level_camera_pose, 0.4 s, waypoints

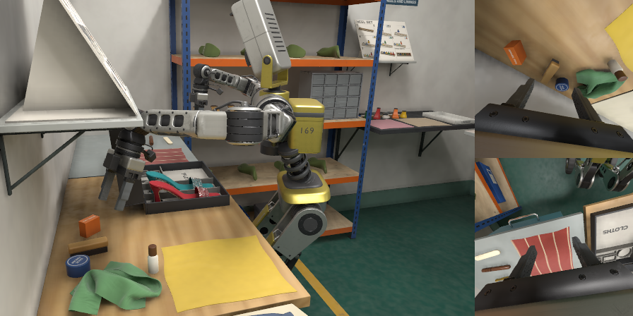R -165 349 1668, -9 99 -4, 30 -1 -95, 70. L -306 398 894, -30 91 -29, 70 0 -71, 74. Base. Camera 531, 1 30 95, 100 -2 0
R459587667491599496530499405070 L424600474470591471570500429074 B500500500

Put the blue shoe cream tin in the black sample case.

L409607454480596479574500432077
